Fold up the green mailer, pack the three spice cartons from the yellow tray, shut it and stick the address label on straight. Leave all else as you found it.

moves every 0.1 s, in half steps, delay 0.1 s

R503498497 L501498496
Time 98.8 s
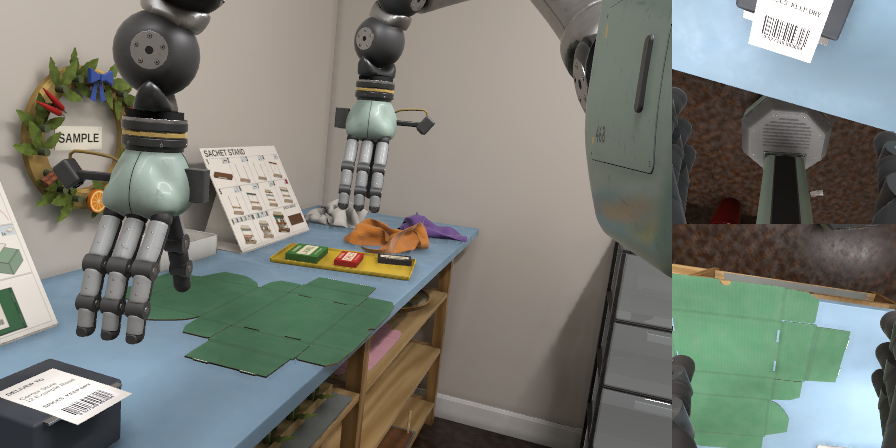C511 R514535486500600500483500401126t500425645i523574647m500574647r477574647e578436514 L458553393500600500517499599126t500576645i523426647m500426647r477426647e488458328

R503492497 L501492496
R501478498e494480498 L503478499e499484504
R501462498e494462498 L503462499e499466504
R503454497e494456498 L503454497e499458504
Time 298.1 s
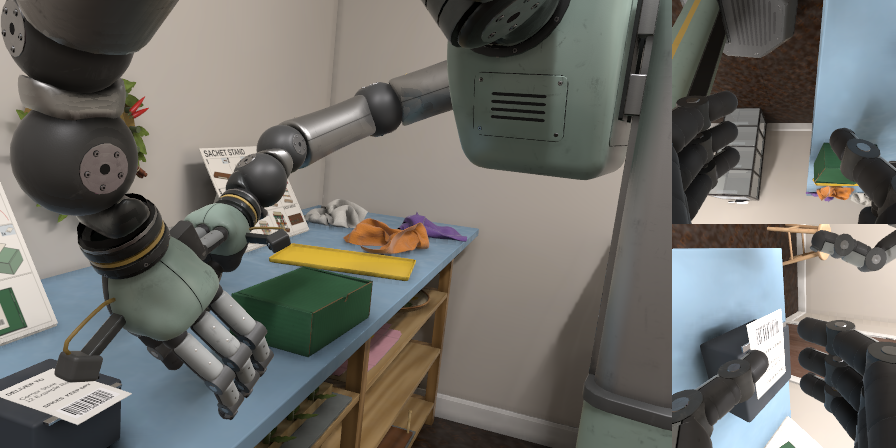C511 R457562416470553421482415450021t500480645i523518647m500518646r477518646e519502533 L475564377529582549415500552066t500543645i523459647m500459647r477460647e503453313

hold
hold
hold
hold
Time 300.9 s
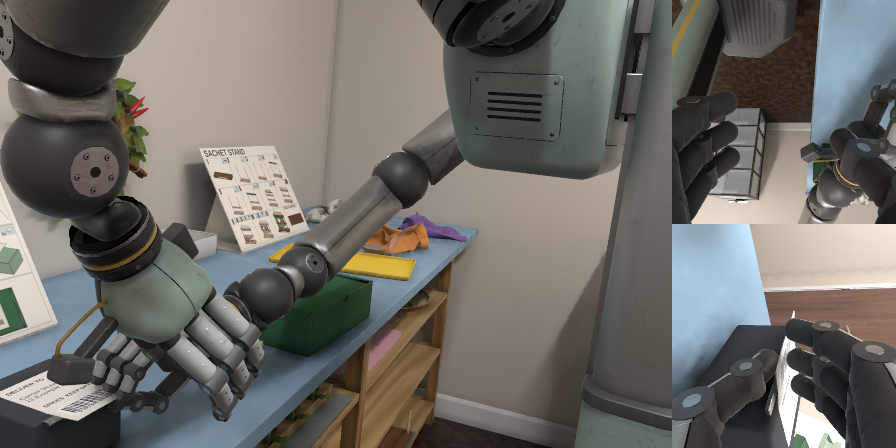C511 R448582401445524420486403480003t500488645i523509647m500509647r477510646e531532512 L474564377530582549415500552066t500543645i523459647m500459647r477460647e503453313

Rt500505500i500496500m500496500r500495500
Rt500501500i500499500m500499500r500499500
Rt500503498i500499499r500500499
Ri500500499m500498498
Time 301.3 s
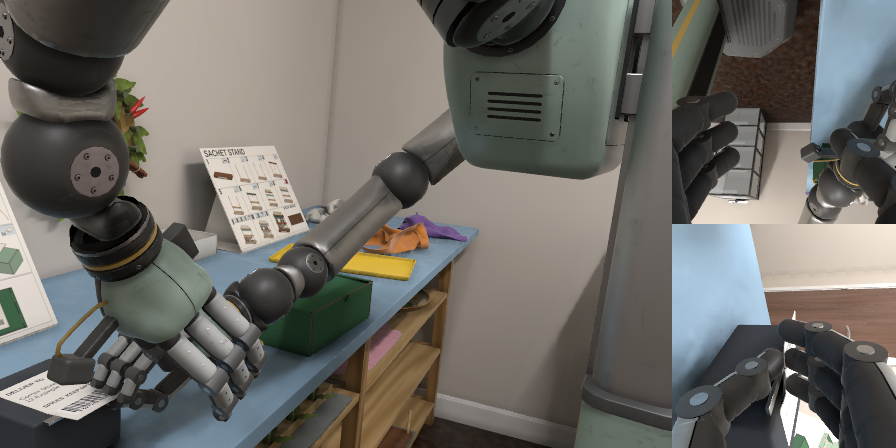C511 R448582401445524420486403480000t500491645i523505647m500507647r477507647e531532512 L474564377530582549415500552066t500543645i523459647m500459647r477460647e503453313

Rt500505498i500498499m500496498r500498499
Rt500504499
hold
Rm500495499
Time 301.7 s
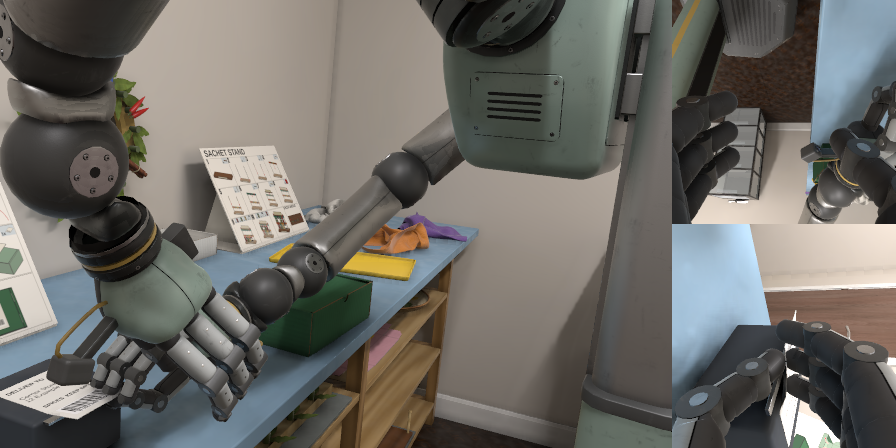C511 R448582401445524420486403480000t500492645i523504646m500508647r477507646e531532512 L474564377530582549415500552066t500543645i523459647m500459647r477460647e503453313

R501498503
hold
hold
R500486504492500488500
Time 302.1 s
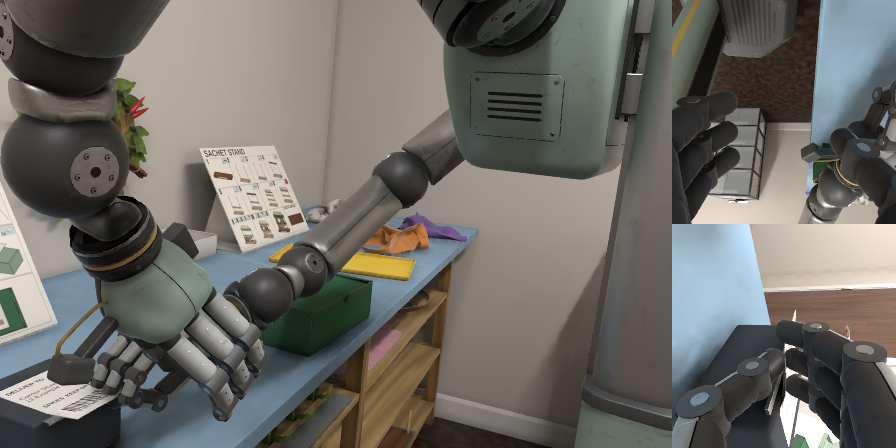C511 R448582401445524420486403480000t500492645i523503646m500507647r477506646e531532512 L474564377530582549415500552066t500543645i523459647m500459647r477460647e503453313

R498472506482500478500
R496466505479502475500
R499466504478502473500
R496466505478502473500
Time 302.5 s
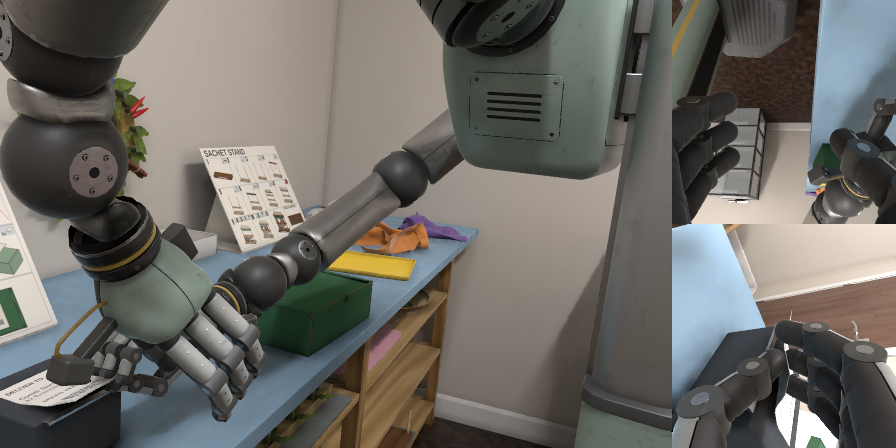C511 R447577401448523418471405492000t500492645i523503646m500507647r477505646e531531514 L474564377530582549415500552066t500543645i523459647m500459647r477460647e503453313

R493466506479502475500e495494507
R492466505479502475500
R492464505481502476500
R498462506486502486500
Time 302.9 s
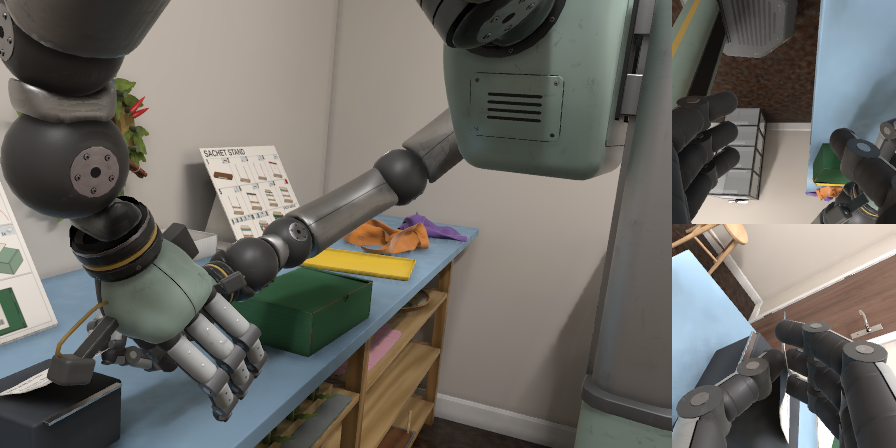C511 R445570403451520415452412507000t500492645i523503646m500507647r477505646e531531516 L474564377530582549415500552066t500543645i523459647m500459647r477460647e503453313

R506460507493502497500
R510458508495504502500
R511456511
R513454516
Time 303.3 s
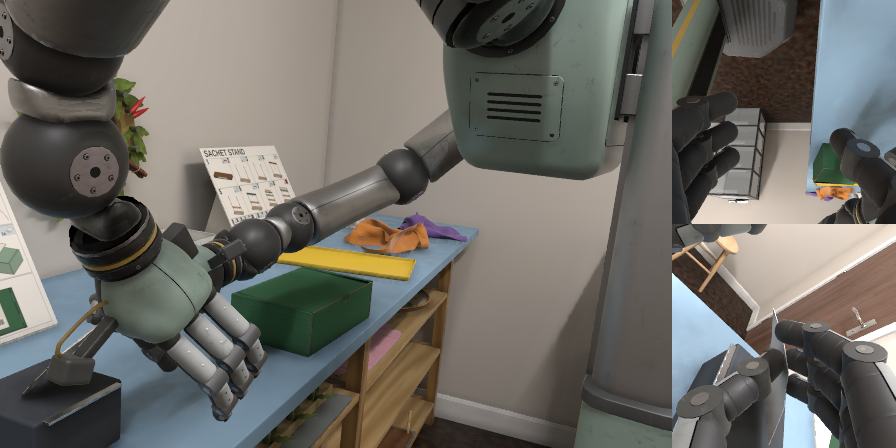C511 R446560404449517416450415513000t500492645i523503646m500507647r477505646e532531520 L474564377530582549415500552066t500543645i523459647m500459647r477460647e503453313

R518454526499500502500e502482539
R532468552
R542484582 L503498510
R548494595 L501492549494498504500
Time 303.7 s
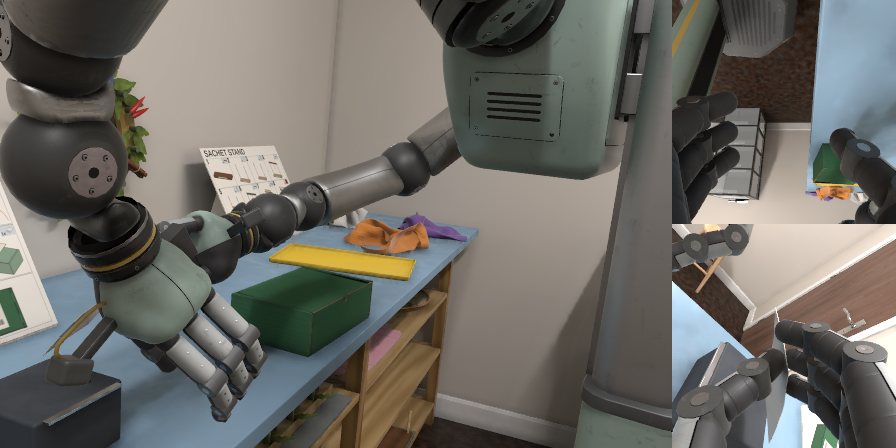C511 R450554413449517416450414513000t500492645i523503646m500507647r477505646e534528529 L474564377530582549415500552066t500543645i523459647m500459647r477460647e503453313

R552496596e555486580 L495488592488498508500
R550496595e555480576 L495486611487498512500
R546498594499500502500e560480569 L490486612487498512500
R549500593500502504500e567480566 L483492609488498510500
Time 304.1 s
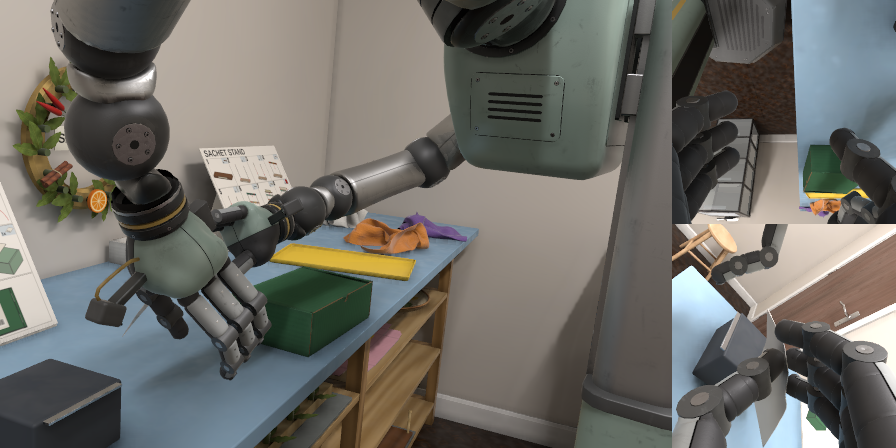C511 R461553434449516416450414514000t500492645i523503646m500507647r477505646e547525547 L472562397524587543414499551066t500543645i523459647m500459647r477460647e497458315

R549502591501502509500 L473496607488496510500
R547504590503502510500 L475494608488496510500
R547504592501504509500 L485490610489498511500
R550504595501504509500 L494486613489498511500
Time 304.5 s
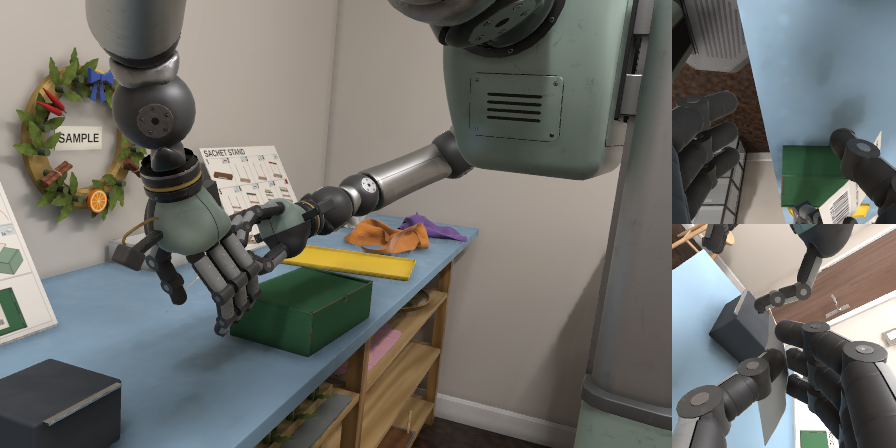C511 R470554454446515417456411513000t500492645i523503646m500507647r477505646e562521561 L466561420517592535413498549066t500543645i523459647m500459647r477460647e477474325

R550504594501504509500e573466540 L505482613488496510500e403558622
R550504595501504509500 L511476613487496512500e404530643
R547504592501504509500 L512476611487498512500e413494653
R549504593501504509500 L507478614488498510500e426470664
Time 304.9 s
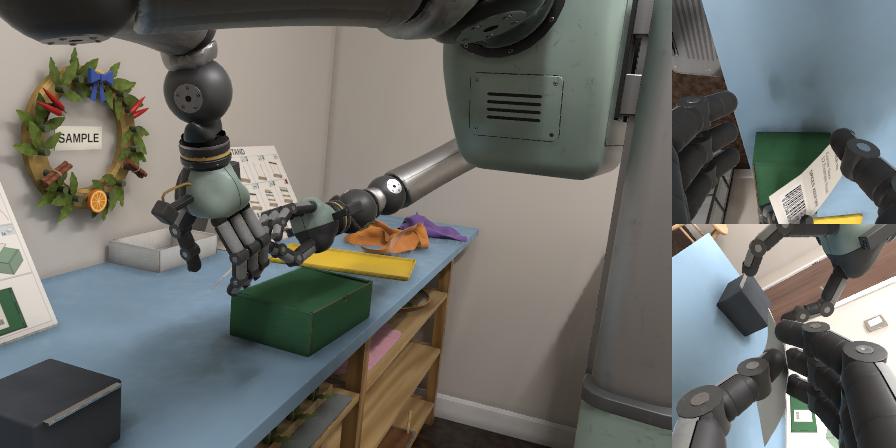C511 R482555478442511420463408514000t500492645i523503646m500507647r477505646e584512572 L467557448508597525412495548066t500543645i523459647m500459647r477460647e451484359

R549504593501504509500 L501484611488496510500e445450663
R549506593504504508500 L497486612488496510500e464436666
R549506593504504508500 L496484614488498510500e482424662
R547504590501504509500 L497486612488498510500e506420662
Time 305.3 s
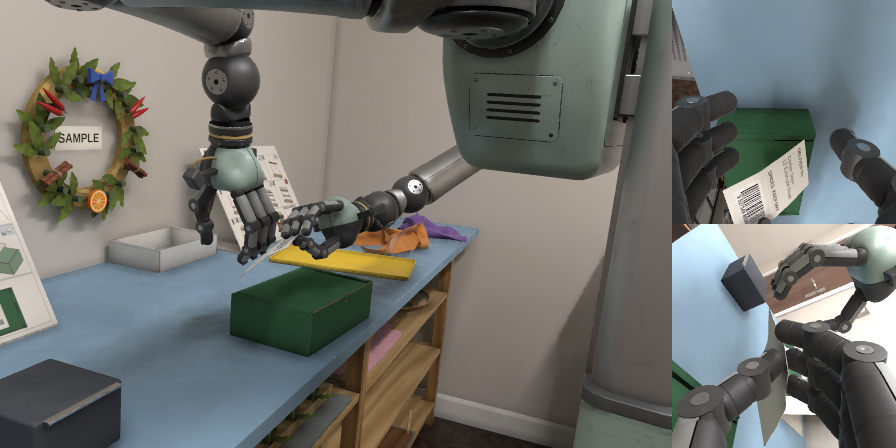C511 R492556499439509422469406513000t500492645i523503646m500507647r477505646e598504575 L465554473500599515412494546066t500543645i523459647m500459647r477460647e442471394

R547504590501502509500 L497486610488498510500e524418654
R549504593501502509500 L497486612488498508500e543418653
R543504584501504509500 L496486603488498508500e555430638
R527502548 L497490561493498506500e539464583
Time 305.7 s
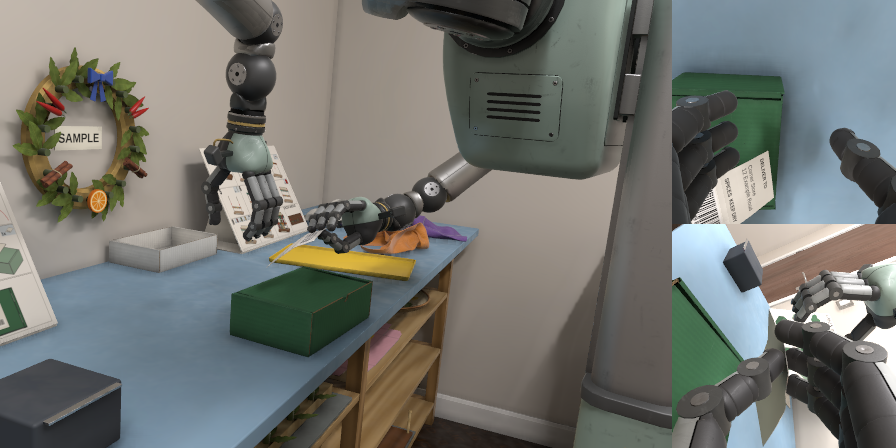C511 R502557519436506423475404514000t500492645i523503646m500507647r477505646e608498576 L463551497493600504411492545066t500543645i523459647m500459647r477460647e450454426

L499496519e515486527
R498498493 Le501500503
R496496492 L499498491
R499500497 L504500500
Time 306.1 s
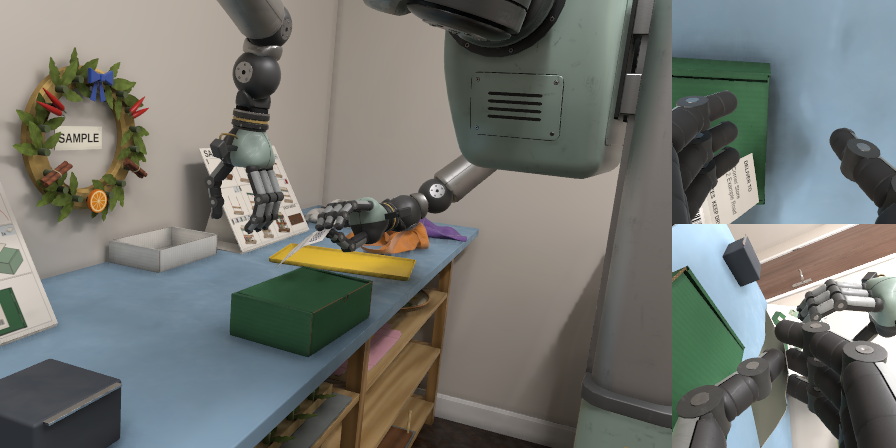C511 R502557521436505423476404513000t500492645i523503646m500507647r477505646e609497576 L463551499492600504411492545066t500543645i523459647m500459647r477460647e452452429

R502510501 L516512525
R502520501499502497500 L526522550
R500524500 L531526561
R500526500500500496500 L531528559
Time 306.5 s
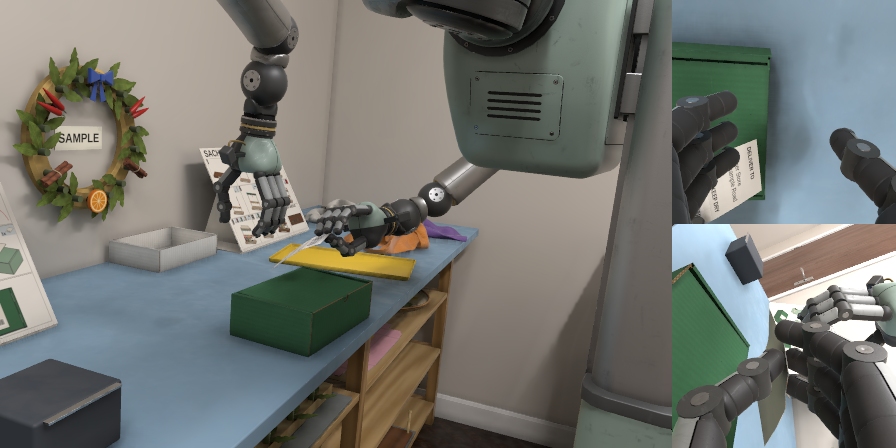C511 R503560522435506424475404514000t500492645i523503646m500507647r477505646e608498576 L466554507492600504411492545066t500543645i523459647m500459647r477460647e454454436

R502524494498500495500 L530528558
R505520493498500495500 L528528555502502501500
R509518493498500495500 L530532552
R512518492498500495500 L529538547
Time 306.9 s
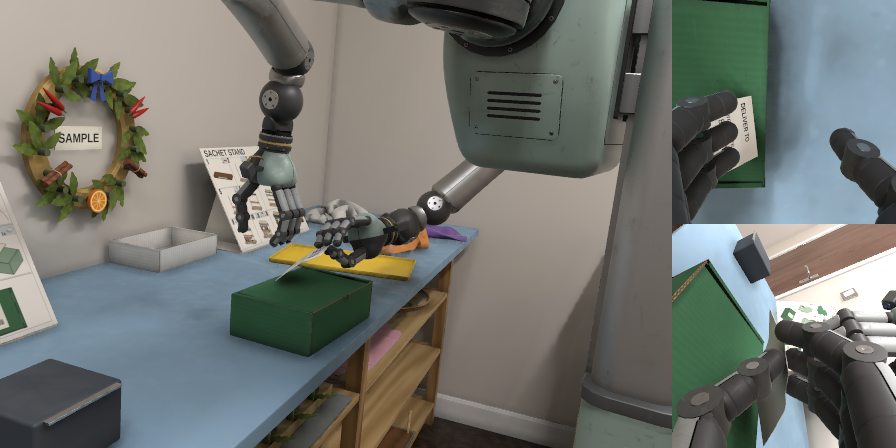C511 R503565522436507424472405516000t500492645i523503646m500507647r477505646e607501575 L473561520492600504412492546066t500543645i523459647m500459647r477460647e462460449

R512518490496500494500 L528550540
R512516490496500494500 L524552528
R507508492 L514534514
R502500494501500498500 L504510501
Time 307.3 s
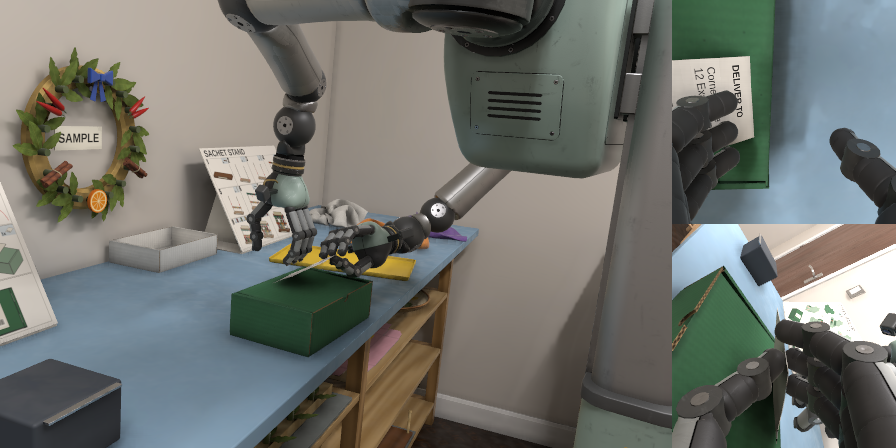C511 R506569520436507423468407519000t500492645i523503646m500507647r477505646e607503574 L478572529492600504412491546066t500543645i523459647m500459647r477460647e471469459

R501498496
L501498496500500500500
hold
hold
